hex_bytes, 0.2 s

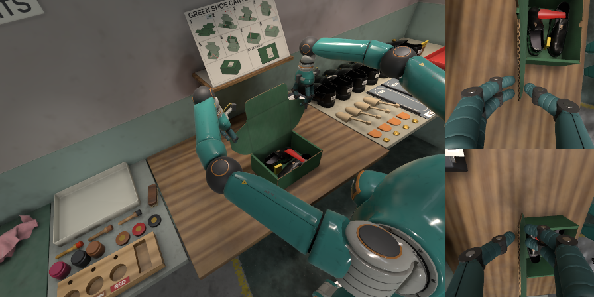R 278 595 865, -5 99 -11, 54 -6 -84, 14, tips 0 -16 145, 12 15 146, -12 15 146. L -43 595 661, 31 94 13, 53 -6 -85, 13, tips 0 15 145, 12 -15 146, -12 -15 146. Base. Camera 824, -10 70 71, 99 14 0

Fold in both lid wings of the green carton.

80581187C800800800F4E8008597DB8007A97DB8007BB7E77D6808876800800800E8A8008007FB8007FD807800808808800800800
